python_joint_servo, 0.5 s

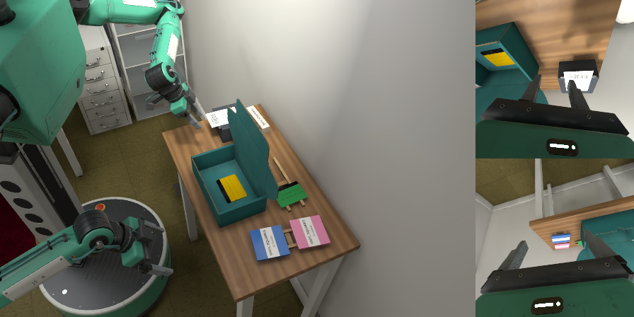R joints -11 56 -8 135 41 -64 17, 451 -297 158, 56 25 -79, -42 91 -1, 110. L joints 50 51 -81 136 26 -92 90, 444 203 143, 49 7 -87, -15 99 0, 51. Torso joints 738. Base. Camera 689 -726 1065, -7 64 -76, 99 12 1
right.servo_j([-0.196, 0.973, -0.143, 2.355, 0.713, -1.114, 0.301])
right.gripper.move(0.110)
left.servo_j([0.864, 0.890, -1.420, 2.371, 0.455, -1.605, 1.568])
left.gripper.move(0.051)
torso.move(0.738)
base.move(0.000, 0.000, 0.000)

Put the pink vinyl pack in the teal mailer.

right.servo_j([-0.193, 0.973, -0.145, 2.352, 0.715, -1.115, 0.300])
left.servo_j([0.864, 0.890, -1.420, 2.369, 0.456, -1.604, 1.567])
base.move(0.029, -0.112, 0.237)
